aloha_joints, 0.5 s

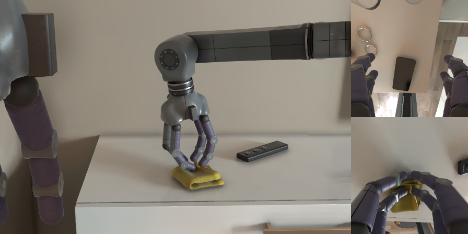R joints -28 81 25 66 -104 90 -47, 417 -765 34, -17 -6 -98, -92 -33 18, 6, tips 22 -14 176, 22 12 176, -22 14 176, -22 -15 175. L joints 102 24 -89 77 -81 98 -36, 617 -13 276, 0 0 -100, 0 -100 0, 151, tips 22 88 176, 22 -88 176, -22 -88 176, -22 88 176. Torso joints 561. Camera 513 212 444, -5 -95 -29, -100 5 1
[1.776, 0.413, -1.554, 1.337, -1.410, 1.711, -0.634, 1.00, 0.022, 0.088, 0.176, 0.022, -0.088, 0.176, -0.022, -0.088, 0.176, -0.022, 0.088, 0.176, -0.495, 1.413, 0.432, 1.147, -1.807, 1.577, -0.828, 0.04, 0.022, -0.014, 0.176, 0.022, 0.012, 0.176, -0.022, 0.014, 0.176, -0.022, -0.015, 0.175, 0.561]

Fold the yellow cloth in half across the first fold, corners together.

[1.776, 0.413, -1.554, 1.335, -1.410, 1.711, -0.635, 1.00, 0.022, 0.088, 0.176, 0.022, -0.088, 0.176, -0.022, -0.088, 0.176, -0.022, 0.088, 0.176, -0.532, 1.270, 0.630, 1.197, -1.875, 1.574, -0.884, 0.00, 0.022, -0.005, 0.176, 0.022, 0.001, 0.176, -0.022, 0.004, 0.176, -0.022, -0.005, 0.176, 0.561]
